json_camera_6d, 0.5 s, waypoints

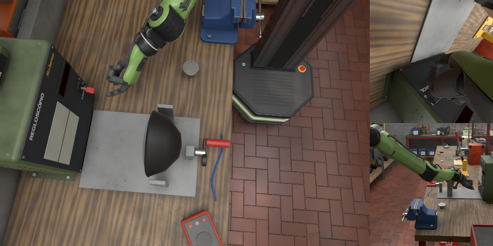R -223 -141 675, -97 1 24, 6 98 20, 0, tips 33 78 94, 29 110 121, 5 40 64, -10 38 59. Camera 1627, 2 -28 -96
{"arm": {"position": [-0.223, -0.141, 0.675], "rotation": [0.232, -0.210, 0.950, 0.057, 0.978, 0.203], "gripper": 0.000, "thumb": [0.033, 0.078, 0.094], "index": [0.029, 0.110, 0.121], "middle": [0.005, 0.040, 0.064], "ring": [-0.010, 0.038, 0.059]}}

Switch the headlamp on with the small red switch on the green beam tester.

{"arm": {"position": [-0.257, -0.147, 0.667], "rotation": [0.322, -0.124, 0.939, -0.060, 0.987, 0.151], "gripper": 0.000, "thumb": [0.033, 0.078, 0.095], "index": [0.029, 0.110, 0.121], "middle": [0.005, 0.040, 0.064], "ring": [-0.010, 0.038, 0.059]}}
